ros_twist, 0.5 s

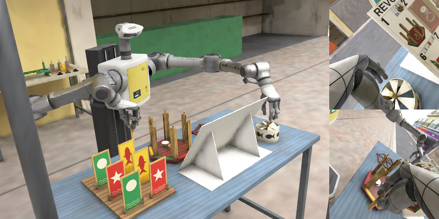R 322 -397 174, 5 3 -100, 52 85 5, 2, tips 17 41 134, 26 63 136, 6 57 136, -12 42 65. L 849 21 127, 0 1 -100, -69 72 0, 50, tips 13 -18 134, 26 -84 136, 7 -84 136, -11 -43 72. Base. Camera 1072 -1432 728, -45 82 -36, 89 46 -7

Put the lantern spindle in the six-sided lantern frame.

right_twist: {linear: {x: 0.150, y: 0.161, z: 0.051}, angular: {x: 0.00, y: 0.00, z: 0.33}}
right_gripper: {position: 0.000}
right_thumb: {thumb_x: 0.000, thumb_y: 0.000, thumb_z: 0.000}
right_index: {index_x: 0.000, index_y: 0.000, index_z: 0.000}
right_middle: {middle_x: 0.000, middle_y: 0.000, middle_z: 0.000}
right_ring: {ring_x: 0.000, ring_y: 0.000, ring_z: 0.000}
left_twist: {linear: {x: 0.001, y: 0.000, z: 0.000}, angular: {x: 0.00, y: 0.00, z: 0.00}}
left_gripper: {position: 0.050}
left_thumb: {thumb_x: 0.000, thumb_y: 0.000, thumb_z: 0.000}
left_index: {index_x: 0.000, index_y: 0.000, index_z: 0.000}
left_middle: {middle_x: 0.000, middle_y: 0.000, middle_z: 0.000}
left_ring: {ring_x: 0.000, ring_y: 0.000, ring_z: 0.000}
cmd_vel: {linear: {x: 0.000, y: 0.000}, angular: {z: 0.000}}
